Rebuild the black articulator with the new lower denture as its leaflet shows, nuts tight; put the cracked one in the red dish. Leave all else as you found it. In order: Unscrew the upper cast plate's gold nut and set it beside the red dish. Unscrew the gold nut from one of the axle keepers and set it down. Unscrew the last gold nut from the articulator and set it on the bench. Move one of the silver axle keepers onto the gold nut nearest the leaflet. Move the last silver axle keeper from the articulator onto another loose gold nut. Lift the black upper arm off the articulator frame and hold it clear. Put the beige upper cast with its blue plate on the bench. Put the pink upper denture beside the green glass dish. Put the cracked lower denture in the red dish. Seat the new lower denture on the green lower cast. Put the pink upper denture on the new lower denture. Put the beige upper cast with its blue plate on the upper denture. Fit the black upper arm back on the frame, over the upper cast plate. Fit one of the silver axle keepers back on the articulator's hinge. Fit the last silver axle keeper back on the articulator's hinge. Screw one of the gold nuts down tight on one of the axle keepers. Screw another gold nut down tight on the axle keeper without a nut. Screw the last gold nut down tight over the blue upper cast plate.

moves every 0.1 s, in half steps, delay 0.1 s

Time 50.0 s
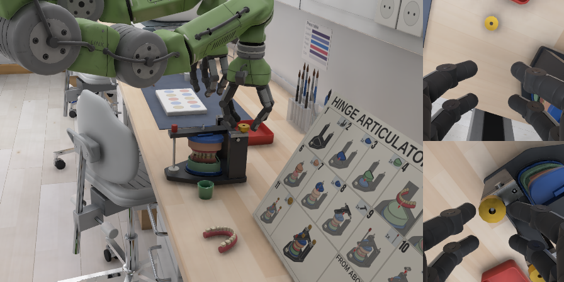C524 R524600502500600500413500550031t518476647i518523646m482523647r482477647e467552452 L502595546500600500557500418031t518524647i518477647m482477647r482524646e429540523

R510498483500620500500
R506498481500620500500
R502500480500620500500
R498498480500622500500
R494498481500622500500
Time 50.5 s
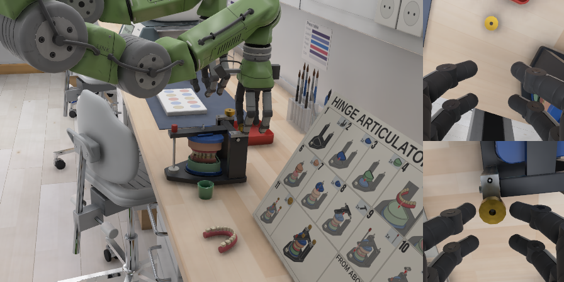C524 R526600498500600500503500600031t518476647i518523646m482523647r482477647e468557450 L502595546500600500557500418031t518524647i518477647m482477647r482524646e429540523

R492498483500612500500
R493500489500572500500
R497498494500530500500
hold
hold
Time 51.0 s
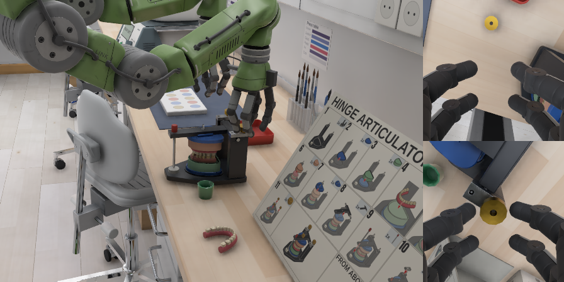C524 R525600495500600500564500577031t518476647i518523646m482523647r482477647e467559449 L502595546500600500557500418031t518524647i518477647m482477647r482524646e429540523

R498500498500498500500t500503500i500498500m500497500r500503500
R498500496t500505500i500496500m500495500r500505500
Rt500505500
Rt500505500i500496500m500495500r500505500
Rt500505500i500496500m500495500r500505500
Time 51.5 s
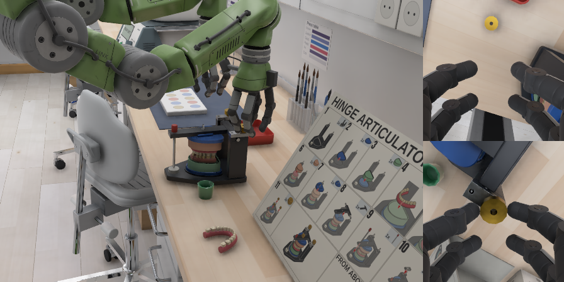C524 R525600495500600500563500578023t518481647i518520646m482519647r482481647e467560449 L502595546500600500557500418031t518524647i518477647m482477647r482524646e429540523

Rt500501500i500499500m500499500r500501500
Rt500506497i500492497m500493497r500507497
R500500500500492500500t500511495i500484494m500486494r500514494
R503498506500452500500t500514494i500480492m500483492r500517492
R505498511500408500500t500513495m500488495r500512495
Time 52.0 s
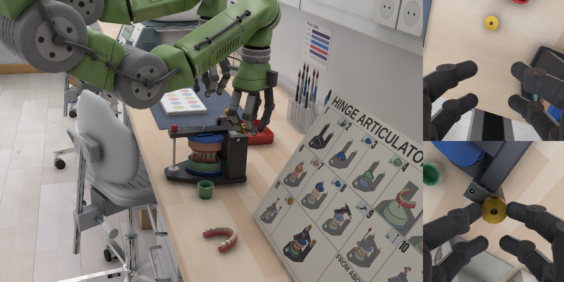C524 R525600495500600500559500581019t518483646i518518646m482508643r482492643e467559449 L502595546500600500557500418031t518524647i518477647m482477647r482524646e429540523

R504498516500384500500t500514495i500480493m500492497r500508497
R500498516500380500500
R496498517500378500500
R492498515500378500500i500480492
R487498514500380500500
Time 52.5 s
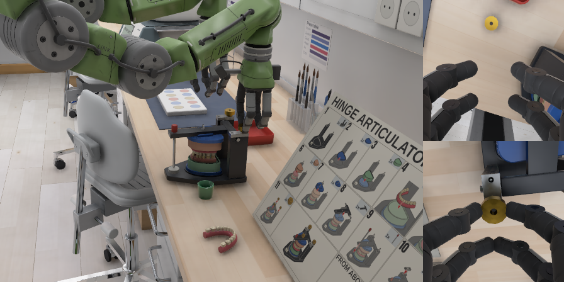C524 R526600499500600500461500592018t519483647i518518646m482506643r482494642e468554452 L502595546500600500557500418031t518524647i518477647m482477647r482524646e429540523

R485498512502380500500
R481498508502378500500
R480498504500378500500
R480498500500380500500
R479498496500380500500
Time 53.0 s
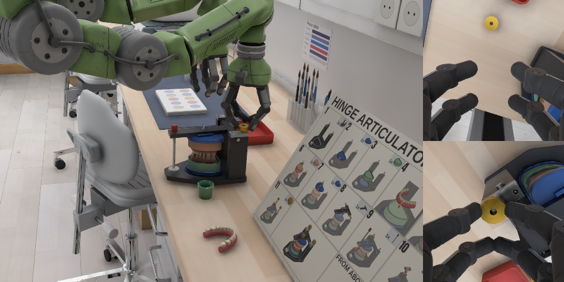C524 R522600502500600500400500509018t519483647i518518646m482506643r482494643e465552451 L502595546500600500557500418031t518524647i518477647m482477647r482524646e429540523

R479498492500378500500
R481498488500378500500
R484498484500380500500
R488498481500380500500
R492498481500380500500
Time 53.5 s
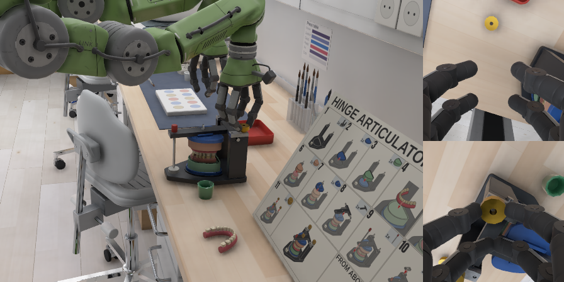C524 R518600500500600500444500417018t519483647i518517646m482506643r482494643e461549448 L502595546500600500557500418031t518524647i518477647m482477647r482524646e429540523

R496498478500380500500
R499498478500378500500
R504498479500378500500
R508498481500380500500
R508498483500386500500
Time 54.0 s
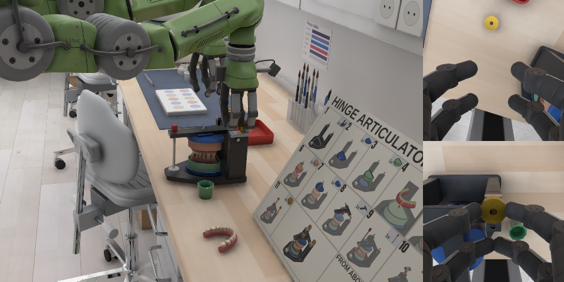C524 R518600496500600500547500412018t519483647i518517646m482506643r482494643e460545445 L502595546500600500557500418031t518524647i518477647m482477647r482524646e429540523

R507498489500426500500
R501498494500470500500
hold
hold
Rt500511495i500486494m500494497r500506497
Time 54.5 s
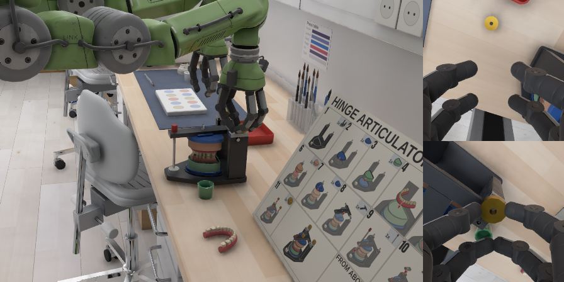C524 R519600494500600500580500440019t519483647i518518646m482506643r482494643e460543445 L502595546500600500557500418031t518524647i518477647m482477647r482524646e429540523

R500498498500500500500t500504498i500495498m500498499r500502499
Rt500499500i500501500m500501500r500499500
R498498498500508500500t500499500i500501500m500501500r500499500
R492498503500548500500t500499500i500502500m500502500r500498500
R487500510500592500500t500498500i500502500m500502500r500498500
R488498515500616498500t500495500i500505500m500508501r500492501
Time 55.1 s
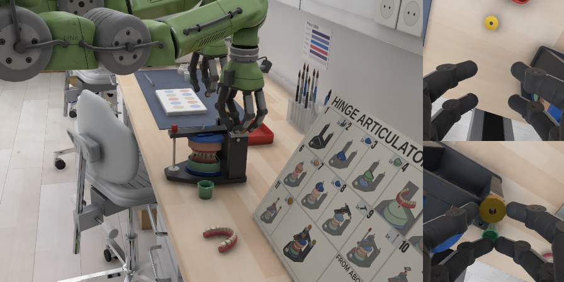C524 R518600495500600500557500418024t519480647i518520646m482508643r482492643e460545445 L502595546500600500557500418031t518524647i518477647m482477647r482524646e429540523

R492498519500618500500t500495499i500505500m500511502r500489502
R496498519500620500500t500498500i500503500m500511503r500489503
R500500518500620500500m500508503r500492503
R504500518500620500500t500501500i500499500m500505502r500495502
R508498515500620500500m500503501r500497501
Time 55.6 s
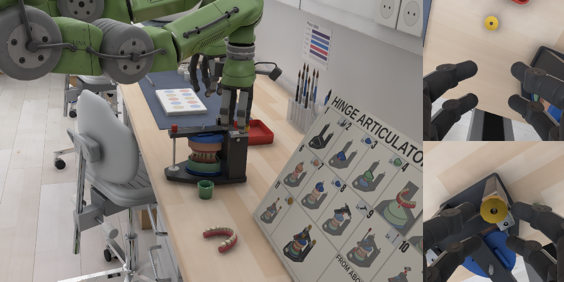C524 R518600500500600500456500410032t519476647i518524647m482521646r482479646e462549449 L502595546500600500557500418031t518524647i518477647m482477647r482524646e429540523

R509498511500620500500m500502500r500498500
R513498509500618498500
R515498504500620500500
R514498502500620500500
R516498498500620500500
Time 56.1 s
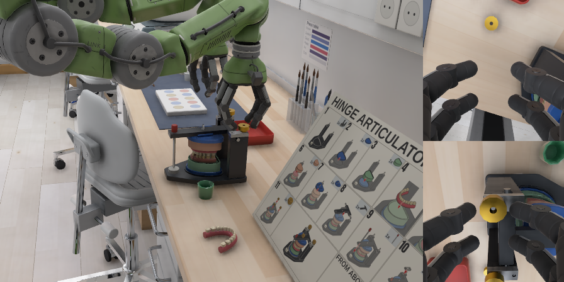C524 R521600503500600500400500495031t519476647i518523646m482523646r482477646e465552452 L502595546500600500557500418031t518524647i518477647m482477647r482524646e429540523

R515500494500618498500
R515498490500618500500
R513498486500620500500
R510498483500620500500
R506500481500620500500
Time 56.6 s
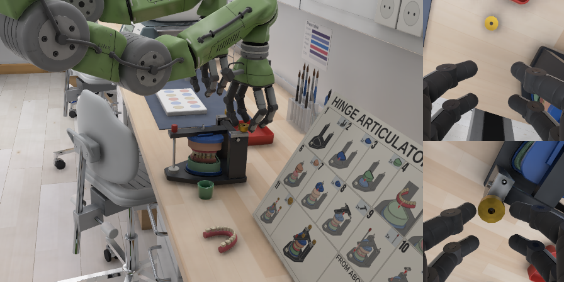C524 R525600500500600500447500585031t519476647i518523646m482523646r482477646e468556452 L502595546500600500557500418031t518524647i518477647m482477647r482524646e429540523

R504498481500618498500
R500498480500618498500
R496498480500620500500
R492498481500620500500
R488498483500618500500
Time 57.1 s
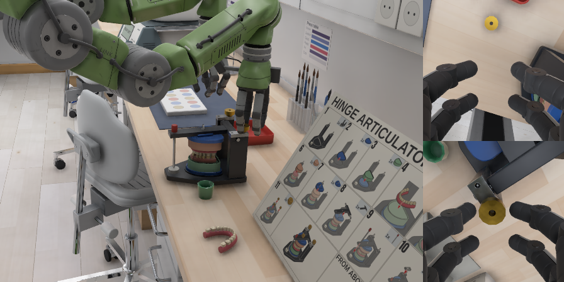C524 R526599496500600500549500587031t519476647i518523646m482523646r482477646e468560450 L502595546500600500557500418031t518524647i518477647m482477647r482524646e429540523

R486500485500618500500
R483500490500618500500e491506493 Le502502502
R483500492500612500500e491504495
R487498495500572500500e494504499
R494498497500528500500e500504502
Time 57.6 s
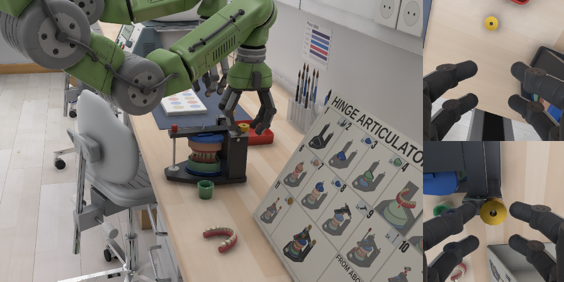C524 R522600494500600500599500512031t519476647i518523646m482523646r482477646e465563448 L502595546500600500557500418031t518524647i518477647m482477647r482524646e429541523

hold
hold
R500500496t500503500i500498500m500498500r500502500
Rt500505500i500495500m500495500r500505500
R498500496t500505500
Rt500505500i500495500m500495500r500505500
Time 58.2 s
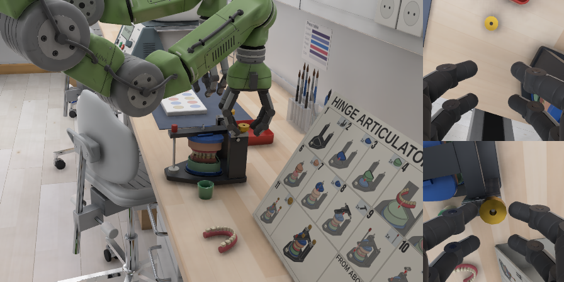C524 R522600493500600500599500511024t519480647i518520646m482520646r482480646e465563448 L502595546500600500557500418031t518524647i518477647m482477647r482524646e429541523

Rt500505500i500495500m500495500r500505500
Rt500501500i500499500m500499500r500501500
Rt500505498i500491497m500493498r500507498
R500500498500492500500t500511495i500484493m500487494r500513494
R506498499500454500500t500514494i500479491m500483492r500517492
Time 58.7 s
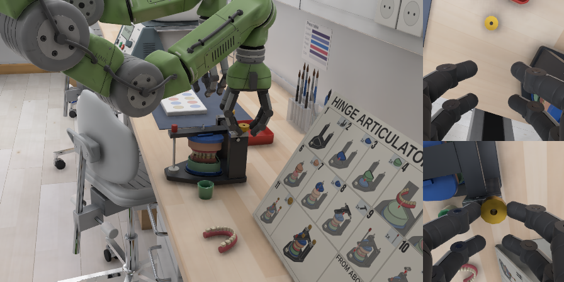C524 R522600493500600500599500511020t519483647i518519647m482513646r482486646e465563448 L502595546500600500557500418031t518524647i518477647m482477647r482524646e429541523

R512498503500410500500m500488494r500512494
R513498507500386500500t500515494i500479492m500491497r500509497
R511498511500382500500m500492497r500508497
R510498513502382500500
R506496515502380500500
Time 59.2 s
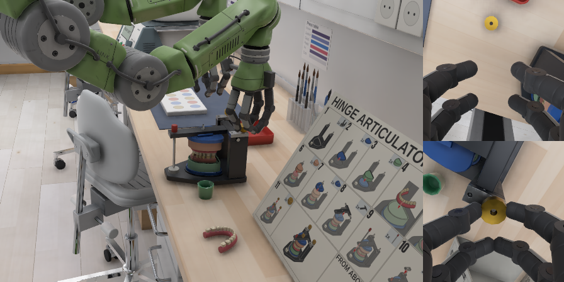C524 R525600495500600499559501581018t519483646i518518646m482506642r482494642e468559450 L502595546500600500557500418031t518524647i518477647m482477647r482524646e429541523

R502496516500380500500
R498498518500382500500
R494498517500382500500
R490498515502380500500
R487498514502382500500
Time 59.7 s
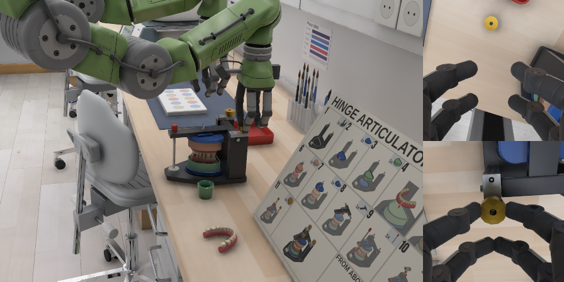C524 R526600500500600499458500591018t519483646i518517646m482506642r482494642e468555452 L502595546500600500557500418031t518524647i518477647m482477647r482524646e429541523

R485498510500382500500
R481498508500382500500
R480498504500380500500
R480498500500382500500
R479498496500382500500
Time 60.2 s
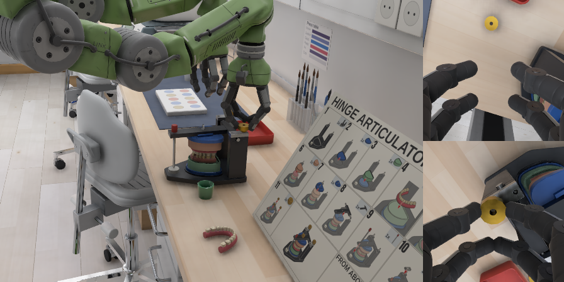C524 R522600502500600500400500507018t519483646i518517646m482506642r482494642e465552452 L502595546500600500557500418031t518524647i518477647m482477647r482524646e429541523

R479498492500380500500
R481496490500380500500
R484498486500382500500
R488498483500382500500
R492498481500382500500
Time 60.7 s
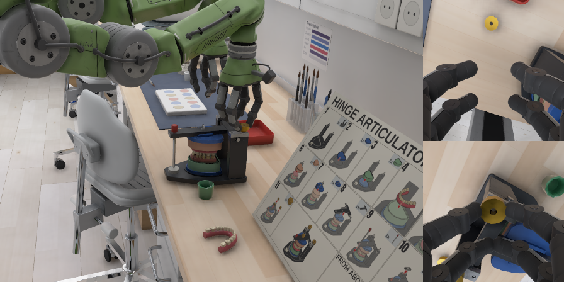C524 R518600500500600500444500417018t519483647i518517646m482506642r482494642e461550448 L502595546500600500557500418031t518524647i518477647m482477647r482524646e429541523

R494498481500380500500
R498498480500380500500
R502496482500388500500
R503492488500428500500
R499488492500472500500
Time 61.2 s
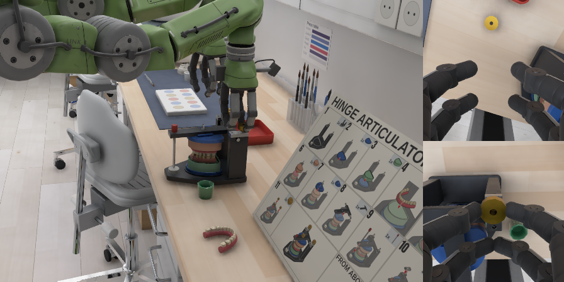C524 R518599496500600500541500409018t519483646i518517647m482506642r482494642e460546445 L502595546500600500557500418031t518524647i518477647m482477647r482524646e429541523

Re500474502
Re502476502
R498498498e502484502 Le502502500
hold
hold
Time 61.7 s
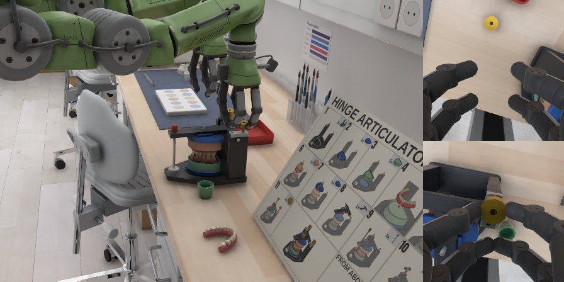C524 R518598496500600500546500411018t519483646i518517647m482506642r482494642e459543445 L502595546500600500557500418031t518524647i518477647m482477647r482524646e429541523

R498486498500500500500 L509494473
R502476498500498500500 L520486443e515510488
R522482485500494500500 L530478414500498500500
R547502472500488500500 L537474397
R570522462500480500500 L537472403
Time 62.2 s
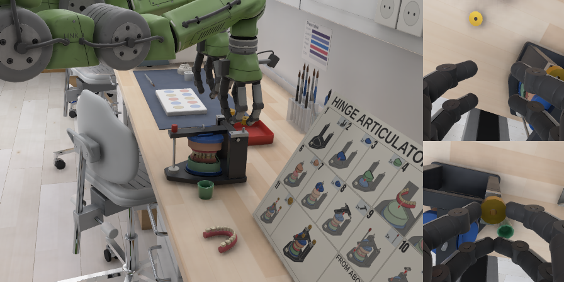C524 R521595494500600500548500412018t519483646i518517647m482506642r482494642e462542445 L507592533500600500557500418031t518524647i518477647m482477647r482524646e433541519

R580546459500476500500 L528480424
R572566462500476500500 L513490458
R557582469502476498500
R536596480502476498500
R519600488502478498500
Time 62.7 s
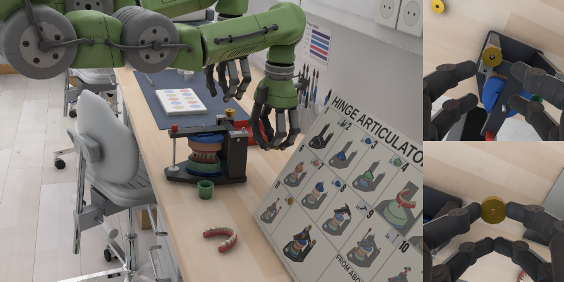C524 R539611485499600500565501424018t519483646i518517647m482506642r482494642e473545446 L512589520500600500558500418031t518524647i518477647m482477647r482524646e436540516

R506588495502480498500
R500572498502484496500
R498548498
R496532498
R498518500
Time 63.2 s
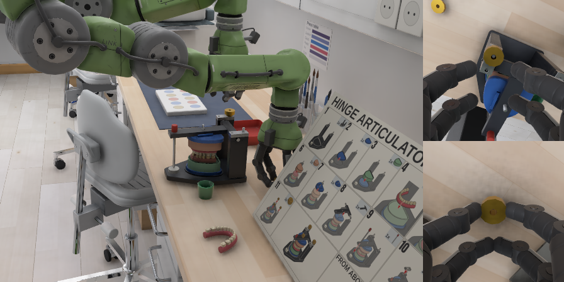C524 R540630484500600500575500433018t519483646i518517647m482506642r482494642e475550446 L512589520500600500558500418031t518524647i518477647m482477647r482524646e436540517

R498512500
R498504500500500500500
Ri501479491
Ri501479491
Rt499515494i501479491
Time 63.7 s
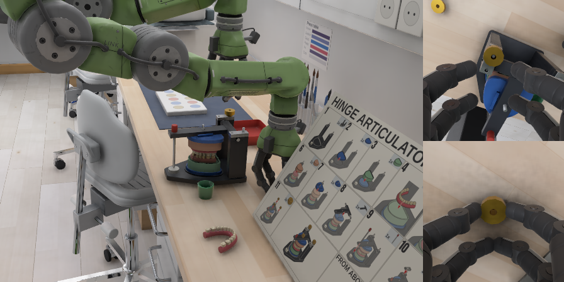C524 R540632484500600500574500433018t519483646i518517647m482506642r482494642e476550446 L512589520500600500558500418031t518524647i518477647m482477647r482524646e436540517

Ri501479491e500512500 L498502498e504514500
Ri501479491 L496522498e502526500
Ri501479491 L496544498500498500500
Ri501479491 L496552498
Ri501479491 L496548498
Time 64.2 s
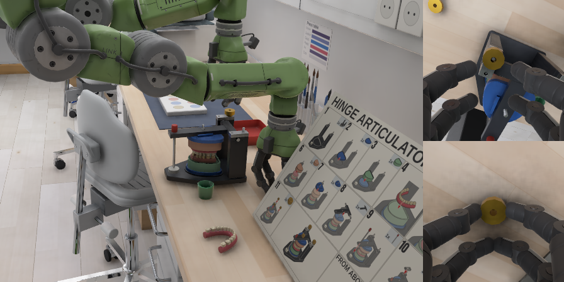C524 R540632484500600500575500433018t518483646i518517646m482506642r482494642e475553446 L512595520500600500558500419031t518524647i518477647m482477647r482524646e436546517

L496530498
hold
hold
hold
Lt500497500i500503500m500503500r500498500
